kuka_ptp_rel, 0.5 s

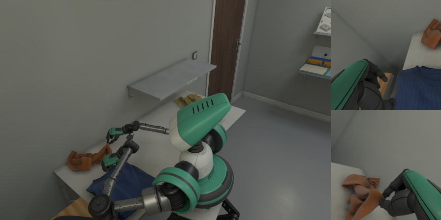R joints 52 31 -38 78 60 -34 -14, 700 -125 147, 44 28 -86, 72 46 52, 0, tips 16 39 124, 16 53 126, 6 45 63, -10 43 56, -22 42 51. L joints 83 38 -74 123 38 -115 97, 477 121 220, 14 9 -99, -85 -49 -17, 25, tips 14 -19 124, 15 -74 125, 6 -43 74, -10 -40 66, -21 -39 59. Torso joints 260. Base. Camera -234 781 1170, 40 -75 -53, -88 -47 -2

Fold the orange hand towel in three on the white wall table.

R: PTP_REL {A1 -1.15, A2 1.64, A3 2.11, A4 3.85, A5 -3.50, A6 0.99, A7 4.05}
L: GRIP(24.6)
